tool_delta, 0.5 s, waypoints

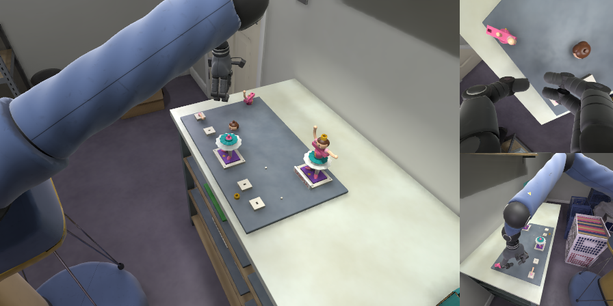R -14 667 1024, 7 100 7, -25 9 -96, 22, tips 0 -23 158, 15 22 160, -15 22 160. Camera 764, 1 69 72, 100 -1 0

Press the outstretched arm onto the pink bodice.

R451544509491496578502t500499500i500501500m500501500
